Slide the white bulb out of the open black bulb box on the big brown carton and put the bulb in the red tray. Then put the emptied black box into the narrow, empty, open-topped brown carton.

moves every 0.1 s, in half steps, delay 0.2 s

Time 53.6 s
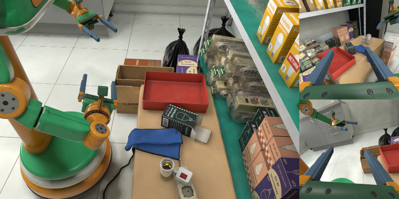C546 R459624390487511598592539508080e428585331 L458622456572515433431505428080e397577466

hold
Le498494508
Le496486519
Le497482524
Le501480526
R502498497500502500500 L503498495e497480524
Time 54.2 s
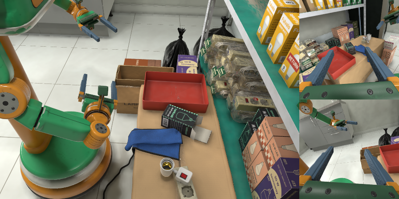C546 R459624390487511598592539508080e428585331 L458622456572515433431505427080e396575469

R512488488494508499500 L518490483502498504500e483482509
R522476478489516496500 L533478469504496505500
R532464470487522494500 L547468456505492508500
R539456463484526495500 L558462446505490510500
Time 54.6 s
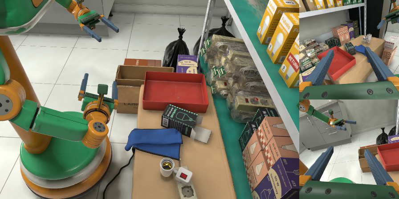C546 R462621388493516598593538500080e424584327 L462620453573518434432505427080e393571471

R543452460481528496500 L565458443505490510500
R543452460483530494500 L565456443505490508500
R544452461483530494500 L565456443505490508500
R545452460483530494500 L568458441506490509500
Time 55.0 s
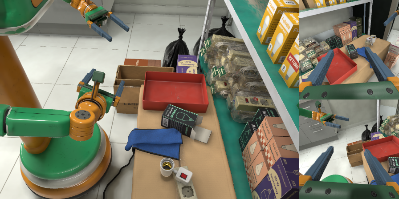C546 R471612379514530594591533476080e415579317 L476612441575527440437503422080e389566473

R545452457483530494500 L569460439505490508500
R544454459483530494500 L569460439503492507500
R539456463484528492500 L564464445503492507500e627482553
R535460465485524493500 L556474457503490507500
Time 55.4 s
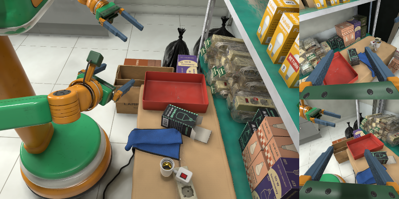C546 R481601370535543583585523452080e410570309 L491604427577534446442501418080e407562487

R536460463484524495500 L556480454505492508500
R538456460483526494500 L563480449505492508500
R541454459484528492500 L567480443505492510500
R541454459484528492500 L569480436505492510500
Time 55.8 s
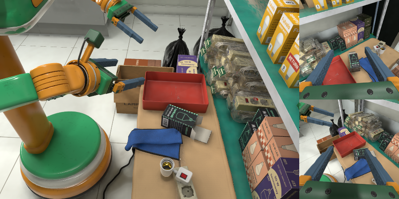C546 R489592362551551569575513435080e410562303 L504600417578541453448500414080e428565486

R534458462485524493500 L569480436505494508500
R526466472490520494500e510508503 L567480440503494507500
R518478483493514496500e507534516 L557482448503494507500
R508490491e506526513 L544484459502496504500
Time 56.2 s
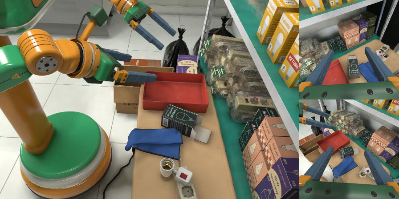C546 R496583354564556553563502422080e412559301 L518597403577549459453500412080e447572472

L527488474501498503500
L513490489
hold
hold
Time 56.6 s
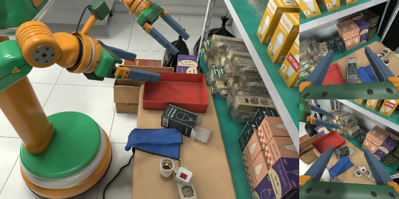C546 R497582353566556550560501420080e413562303 L525595397576552461455500411080e454572464

hold
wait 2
R496498502
hold
hold
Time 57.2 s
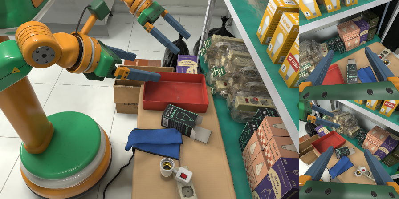C546 R497582353566556550560501420080e413562303 L525594397576552461455500411080e454572464

hold
R497502501
R497506501e500508500 L498506499e499512495
R499514502e502516501 L497516501e498522496
R499524502e503526499 L499524502e499528497
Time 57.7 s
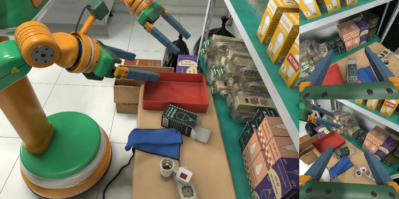C546 R497583353566556550560501420080e413563303 L525595397576552461455500411080e454573464

R499532502e500532500 L499532502e501534498
R497540501e500538500 L500540500e501538498
R497546501498500499500e499544502 L500546500e498542499
R499550502e498546503 L499550502e498544499
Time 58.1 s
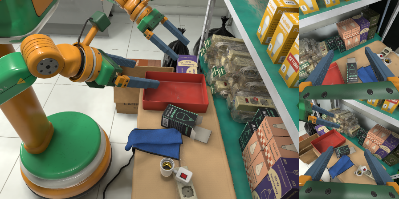C546 R497590353566556550560501420080e413569303 L525602397576552461455500411080e454581463

R499546502e500542500 L497544501e498542499
R498542499e500540500 L497542501e500540500
R498538499e501540498 L497538501e500540500
R497538501e503540499 L499538502e501540498
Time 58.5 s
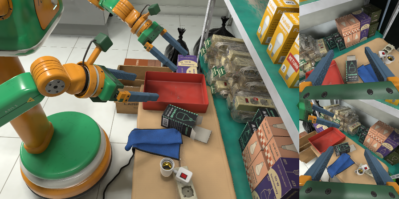C546 R497600353566556550560500420080e412579303 L525613397576552461455500411080e453590463

R497540501e502542501 L499540502e501540498
R499538502e503540499 L499538502e503540499
R499540502e503540499 L499540502e503542499
R499542502e500542500 L500544500e501542498
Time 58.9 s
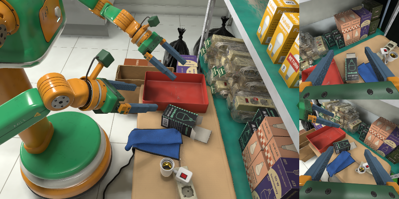C546 R497609353566556550560500420080e412588303 L525621397576552461455500411080e453599463

R497540501e500540500 L498542499e501540498
R497542501e500542500 L497542501e500542500
R499540502e503542499 L499538502e500542500
R500540500e503542499 L499540502e501542498
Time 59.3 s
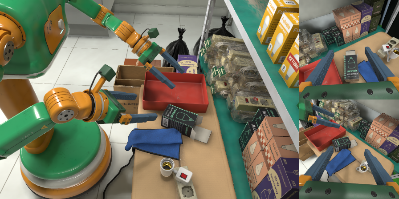C546 R497618353566556550560500420080e412597303 L525631397576552461455500411080e453608463

R498544499e500542500 L499542502e500542500
R497540501e500540500 L499540502e500540500
R499538502e503540499 L497540501e501540498
R499540502e503540499 L498540499e501540498
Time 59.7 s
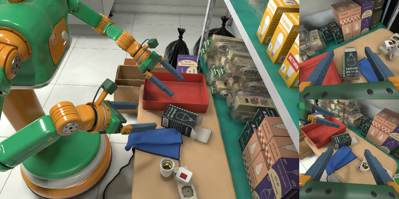C546 R497627353566556550560500420080e412606303 L525640397576552461455500411080e453617463

R500540500e500540500 L500540500e501540498
R498538499e500538500 L499538502e501538498
R497540501e500540500 L499540502e500540500
R499538502e503540499 L499538502e503540499
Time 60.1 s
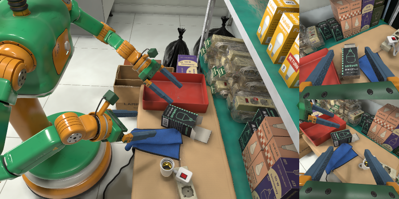C546 R497636353566556550560500420080e412615303 L525649397576552461455500411080e453626463

R499540502e503542499 L500540500e501542498
R499540502e500542500 L500540500e501542498
R497538501e501540498 L497538501e502540501
R498532499e504538498 L497532501e504540500
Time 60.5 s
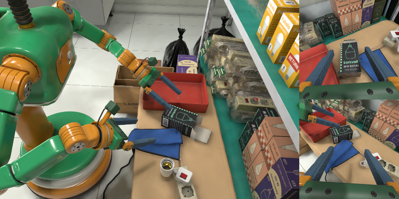C546 R497645353566556550560500420080e412624303 L525657397576552461455500411080e453635463

R500526500e505532496 L499524502e504532500
R499516502e503518499 L500514500e503518499
L500506500
hold
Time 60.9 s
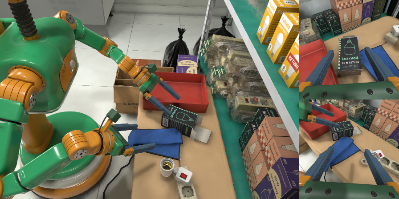C546 R497651353566556550560500420080e413631303 L525663397576552461455500411080e454642463

L499502502
hold
hold
L516516493
L532534486
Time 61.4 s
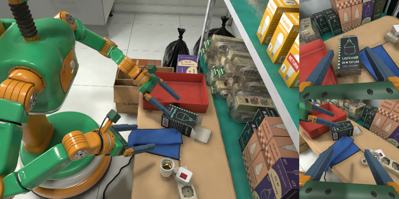C546 R497651353566556550560500420080e413631303 L525663397576552461455500411080e454642463

L536542482
L536544482
L529542487
L522540490
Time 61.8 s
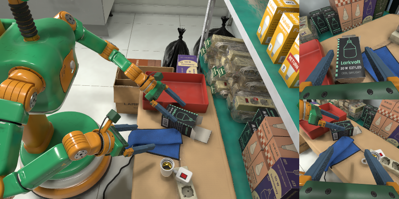C546 R497651353566556550560500420080e413631303 L533672393576552461455500411080e456643457

L514536492
L510532495
L504518498
hold
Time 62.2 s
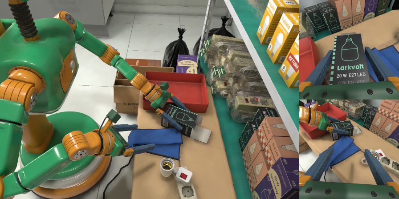C546 R497651353566556550560500420080e413631303 L537679391576552461455500411080e457644452

L499500502
hold
hold
L500500500500500500485
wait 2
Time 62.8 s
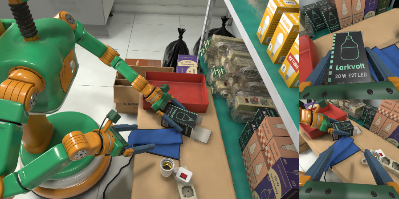C546 R497651353566556550560500420080e413631303 L537680391576552461455500411080e457644452

hold
hold
L497498501500500500497
hold
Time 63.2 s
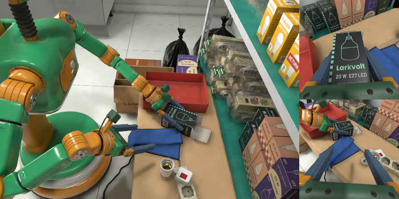C546 R497651353566556550560500420080e413631303 L537680391576552461455500411068e457644452

L499500502500500500497
hold
L500496500
L500486500503500507500
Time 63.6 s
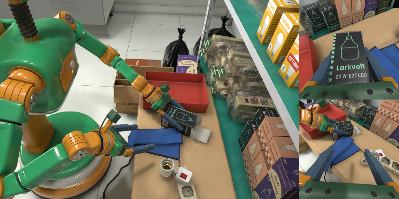C546 R497651353566556550560500420080e413631303 L537680391576552461455500411068e457644452

L499476497507502516500
L498472496510502522500
L497470498513502524500
L494472499514502527500
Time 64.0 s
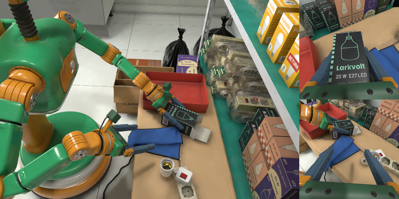C546 R497651353566556550560500420080e413631303 L537677391571559463454500411068e462639452

L494478499516500528500
L495480501514500527500
L493482503514500527500
L492484502514500527500
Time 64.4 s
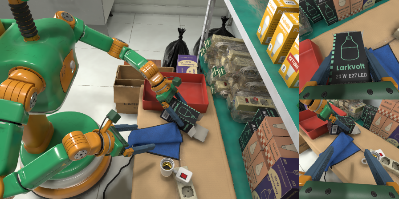C546 R497651353566556550560500420080e413631303 L536672390557577470454500411068e470629446

L489484503514500527500
L485484505513500524500
L481486508512500523500
L478490510512500523500
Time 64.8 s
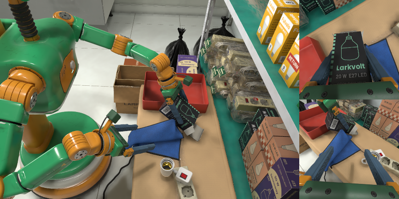C546 R497651353566556550560500420080e413631303 L534668391539590479453500412068e474620437

L477490512513500522500
L477492512510500518500
L480494509506500513500
L490496505503500507500
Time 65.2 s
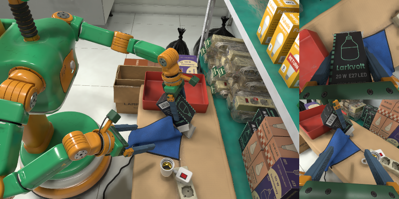C546 R497651353566556550560500420080e413631303 L530666393523596487453500412068e474613430

hold
hold
L497498501
hold
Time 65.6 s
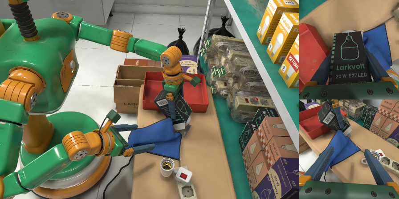C546 R497651353566556550560500420080e413631303 L528666394519598490453500412068e474612429

hold
L499500502
hold
hold
L496498502502500501500
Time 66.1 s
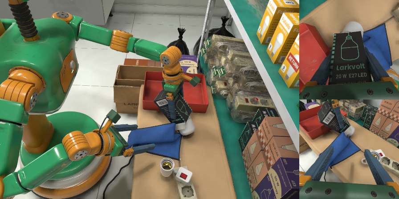C546 R497651353566556550560500420080e413631303 L528666394519598490453500412068e474612429

L491488504502500504500
L486478508502500504500
L483472509503498507500
L484474507503498507500
L487474506502500504500
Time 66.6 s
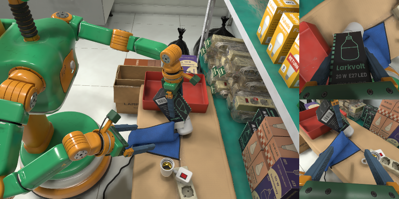C546 R497651353566556550560500420080e413631303 L526662395517598492453500412068e475610429

L490474505
L493476503501500503500
L496476502
L496476502
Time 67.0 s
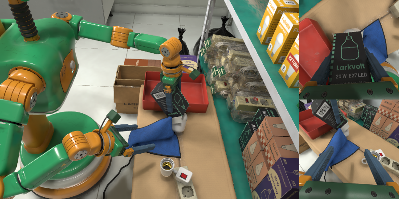C546 R497651353566556550560500420080e413631303 L524657395514599493454500411068e475607429

L495478504
L496486502
hold
hold
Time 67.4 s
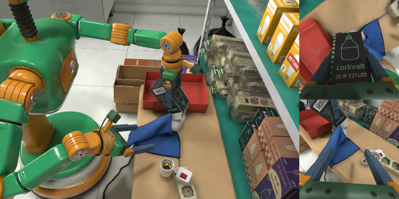C546 R497651353566556550560500420080e413631303 L524652396513599493454500411068e475605429

hold
hold
hold
L496500502
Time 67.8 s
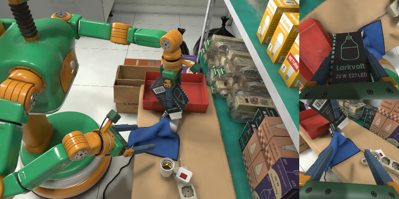C546 R497651353566556550560500420080e413631303 L523652396513599493454500411068e475604429

hold
hold
hold
hold
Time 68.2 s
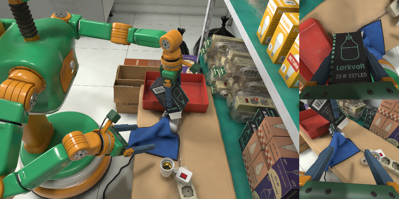C546 R497651353566556550560500420080e413631303 L523652396513599493454500411068e475605429

hold
L490478505498500496500
L482456510495500492500
L480448521494498487500e507500562
R499502502500500500488e504508505 L486450531491494480500e505494578
R502512515499502502500e516554535 L491462541488492477500e497500587
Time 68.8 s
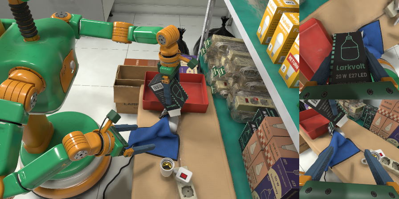C546 R497651353566556550560500420080e413631303 L521646397517598491454500411068e476606438

R508524533498504503479e527584563 L499476548488490474500e490506587
R510528546496504502500e531578572 L505484550489490472500
R509532547495504504486e528560570 L508490549489490472500
R509532547497504505500e524548566 L513494552489488472500
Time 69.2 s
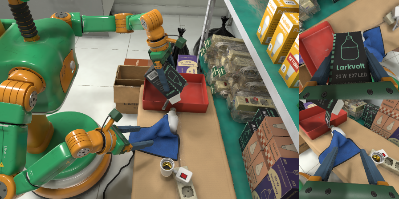C546 R498655358566557549559500419053e417645314 L520638406537592485460501408068e474607457

R509532550498504503485e518538562 L516500554489486472500
R509534550498504503500e514534569 L520506556491486472500
R509534547497504505486e509530578 L523510558493486470500
R510534546497504505500e504524582 L527516560493486470500
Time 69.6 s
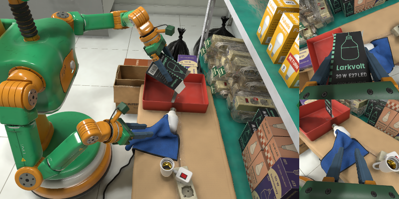C546 R501662369566560545557500418024e421654329 L523638417558579481468501405068e467613471

R508532545496504502491e499518579 L527518560494486471500
R507528539496504502500e496512568 L526518558495486474500
R505522531e496506553 L525518552494486475500
R501514517499502502500e498502531 L519514542496488479500
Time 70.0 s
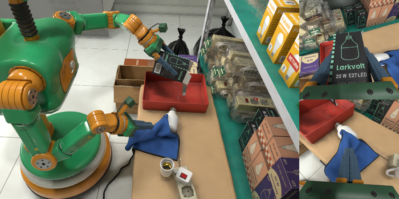C546 R503670379565563542554500416000e422658346 L529641430576563484479501402068e456618481

L511508528498492485500
L505504515
hold
hold
